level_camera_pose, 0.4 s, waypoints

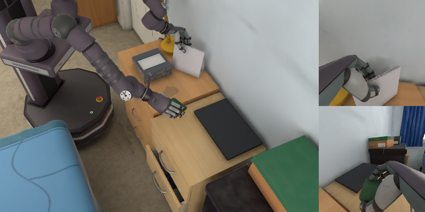R 80 1097 871, 65 71 28, 59 -23 -77, 67, tips 16 1 140, 21 81 140, 4 86 141, -13 90 136, -27 81 121. L 136 1036 1201, 44 82 -37, -66 1 -76, 15, tips 15 -27 140, 21 -56 140, 4 -56 140, -13 -54 136, -28 -54 121. Camera 1169, 0 78 62, 100 0 0
R520774468565571528559477423067t500500500i500500500m500500500r500500500l500500500 L534759550544582463434501424015t500500500i500500500m500500500r500500500l500500500

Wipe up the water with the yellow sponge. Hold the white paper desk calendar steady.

R512777493560571537569477431052t499504500m500497500r500499500 L534759550544582463435501424001t500494499i500502500m500502499r500501500
